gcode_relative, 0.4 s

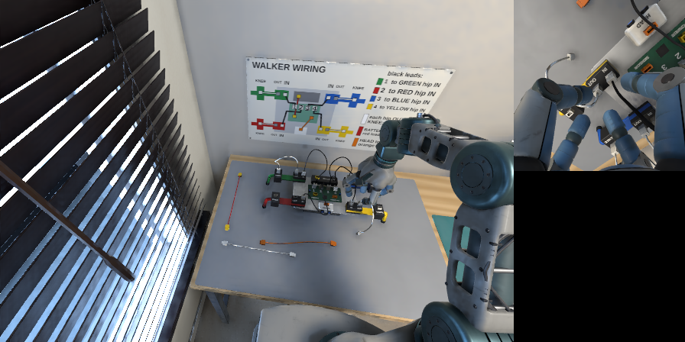R 553 -85 153, 1 0 -100, 100 4 1, 25, tips 0 -24 157, 47 0 158, 0 20 158, -30 0 157. Base. Camera 17 178 806, 65 13 -75, 19 -98 0

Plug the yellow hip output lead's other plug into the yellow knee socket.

G91 G1 X-31.6 Y-4.0 Z42.7 A0.0 B0.0 C0.0 S24.9
